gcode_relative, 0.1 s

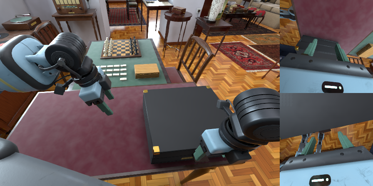R 354 -154 942, 0 0 -100, 36 -93 0, 74. L 419 193 992, 11 -26 -96, 94 35 1, 60. Base. Head 15 46. Camera 186 21 1326, 67 18 -72, 26 -97 0

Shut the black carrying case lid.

T1 G91 G1 X5.1 Y-10.2 Z14.9
